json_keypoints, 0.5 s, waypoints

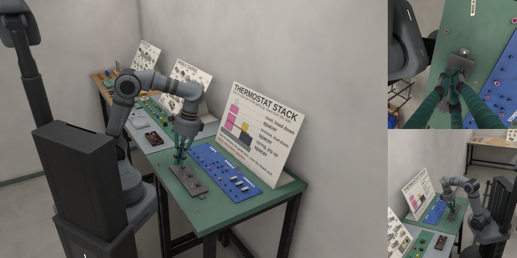R 280 -97 49, -20 14 -97, 88 47 -12, 10. Base. Camera -506 -617 713, 76 43 -48, 49 -87 -1
{"arm": {"points": [304.0, -113.2, 165.1, 266.9, -103.5, 50.4, 292.8, -89.8, 47.0]}, "base": [0.0, 0.0, 0.000]}

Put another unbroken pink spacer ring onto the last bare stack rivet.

{"arm": {"points": [301.3, -111.4, 161.4, 268.5, -99.5, 46.1, 286.0, -90.2, 43.8]}}
